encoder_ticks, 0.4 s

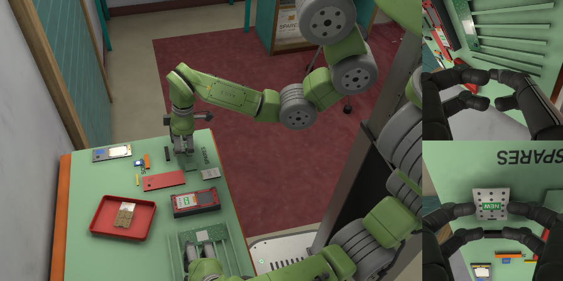R joints 15 -34 60 84 135 130 26, 413 -279 845, 12 0 -99, -4 100 0, 35, tips 19 -27 131, 18 25 131, -18 19 128, -18 -20 128. L joints 18 -27 50 92 96 -140 -43, 430 140 911, 20 -61 -77, 16 79 -59, 0, tips 0 0 147, 18 -11 108, -18 -11 109, -18 11 109. Torso joints 713. Base. Camera 434 463 1664, -11 -67 -73, -98 18 -2
2221,1665,2728,3003,3586,3525,2345,35,19,-27,131,18,25,131,-18,19,128,-18,-20,128,2250,1741,2619,3090,3143,459,1559,0,0,0,147,18,-11,108,-18,-11,109,-18,11,109,713,0,0,2048

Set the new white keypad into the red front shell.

2219,1655,2758,3003,3562,3562,2324,21,19,-23,129,18,18,128,-18,19,128,-18,-20,128,2250,1741,2619,3090,3143,459,1559,1,1,1,147,18,-11,108,-18,-11,109,-18,11,108,713,0,0,2048
